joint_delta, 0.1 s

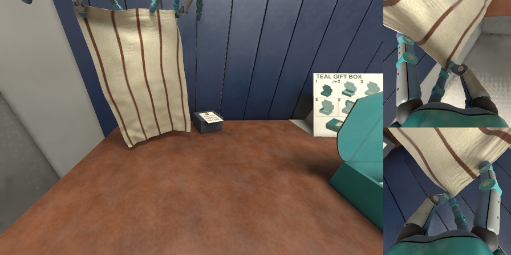R joints 100 24 -65 60 71 -56 31, 669 43 445, 68 42 -61, 52 32 80, 0, tips 0 1 123, 76 0 122, 0 9 126, -75 0 122. L joints 104 58 -79 108 -118 99 -80, 549 251 428, 66 40 -64, -53 -35 -77, 0, tips 0 8 126, 83 0 119, 0 -4 127, -84 0 118. Torso joints 501. Base. Head 0 28. Camera 168 0 323, 88 0 -47, 0 -100 0

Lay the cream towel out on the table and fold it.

R504481500466500509485500t500517489i501500500m500470479r500500500 L505504495496494504487500t500477485i502500499m500533479r499500500 B500500500 E500500
